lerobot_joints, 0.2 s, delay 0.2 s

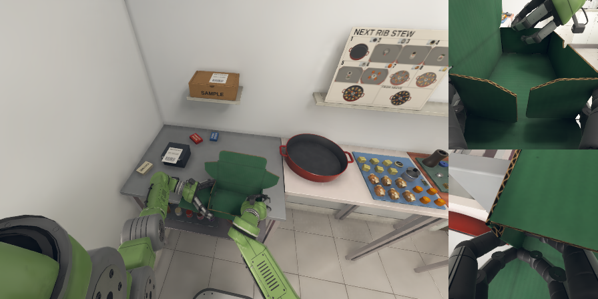R joints -40 -38 56 79 -23 -82 -25, 492 -67 65, 77 -23 -59, 6 96 -28, 6, tips 18 -14 145, 18 7 141, -18 -3 144, -18 -14 145. L joints 22 6 43 19 116 -132 21, 483 121 33, -1 -97 -26, -100 1 -1, 126, tips 18 84 141, 18 -84 141, -18 -81 143, -18 81 143. Torso joints 785. Base. Camera 107 15 753, 68 12 -72, 18 -98 0
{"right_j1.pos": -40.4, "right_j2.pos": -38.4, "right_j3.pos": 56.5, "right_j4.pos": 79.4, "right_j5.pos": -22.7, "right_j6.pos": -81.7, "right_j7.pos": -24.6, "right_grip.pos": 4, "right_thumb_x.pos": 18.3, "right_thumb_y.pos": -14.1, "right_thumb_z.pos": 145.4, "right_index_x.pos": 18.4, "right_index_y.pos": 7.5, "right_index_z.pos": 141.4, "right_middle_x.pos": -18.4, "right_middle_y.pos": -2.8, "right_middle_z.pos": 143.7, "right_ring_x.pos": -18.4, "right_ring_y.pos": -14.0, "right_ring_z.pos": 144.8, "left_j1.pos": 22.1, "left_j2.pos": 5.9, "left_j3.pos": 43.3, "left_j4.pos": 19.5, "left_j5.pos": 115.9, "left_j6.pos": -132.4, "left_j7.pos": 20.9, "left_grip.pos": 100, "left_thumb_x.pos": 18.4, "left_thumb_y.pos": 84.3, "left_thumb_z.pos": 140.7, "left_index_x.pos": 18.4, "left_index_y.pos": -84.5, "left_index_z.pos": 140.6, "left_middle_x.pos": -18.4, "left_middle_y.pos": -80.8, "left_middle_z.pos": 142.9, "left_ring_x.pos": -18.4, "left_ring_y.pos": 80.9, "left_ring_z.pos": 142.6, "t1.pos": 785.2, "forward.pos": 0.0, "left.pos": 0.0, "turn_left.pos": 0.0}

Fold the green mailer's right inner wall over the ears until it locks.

{"right_j1.pos": -39.8, "right_j2.pos": -36.8, "right_j3.pos": 54.4, "right_j4.pos": 76.7, "right_j5.pos": -22.5, "right_j6.pos": -79.1, "right_j7.pos": -24.0, "right_grip.pos": 0, "right_thumb_x.pos": 18.6, "right_thumb_y.pos": -3.0, "right_thumb_z.pos": 141.5, "right_index_x.pos": 18.4, "right_index_y.pos": 7.7, "right_index_z.pos": 141.1, "right_middle_x.pos": -18.4, "right_middle_y.pos": -15.8, "right_middle_z.pos": 136.7, "right_ring_x.pos": -18.4, "right_ring_y.pos": 1.0, "right_ring_z.pos": 138.8, "left_j1.pos": 21.8, "left_j2.pos": 6.1, "left_j3.pos": 43.1, "left_j4.pos": 19.4, "left_j5.pos": 115.6, "left_j6.pos": -132.0, "left_j7.pos": 21.3, "left_grip.pos": 100, "left_thumb_x.pos": 18.4, "left_thumb_y.pos": 83.4, "left_thumb_z.pos": 140.6, "left_index_x.pos": 18.4, "left_index_y.pos": -82.2, "left_index_z.pos": 142.2, "left_middle_x.pos": -18.4, "left_middle_y.pos": -77.2, "left_middle_z.pos": 144.6, "left_ring_x.pos": -18.4, "left_ring_y.pos": 80.4, "left_ring_z.pos": 142.8, "t1.pos": 783.9, "forward.pos": 0.0, "left.pos": -0.1, "turn_left.pos": 0.0}
